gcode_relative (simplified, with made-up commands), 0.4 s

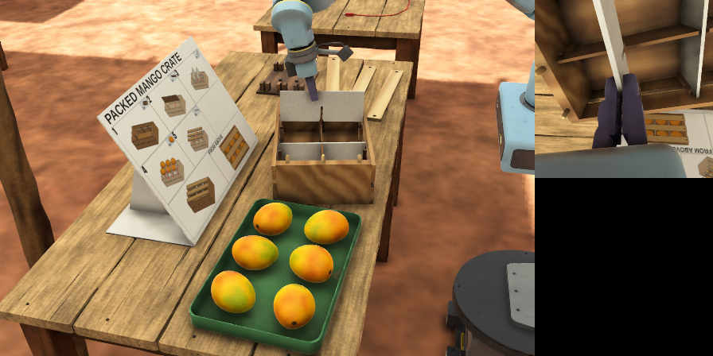R 601 202 156, -23 -5 -97, -22 98 0, 3. Camera 348 1374 708, 25 -80 -54, -96 -28 -4

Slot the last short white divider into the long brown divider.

G91 G1 X2.8 Y0.6 Z-32.9 A-0.3 B1.3 C0.0 S0.0
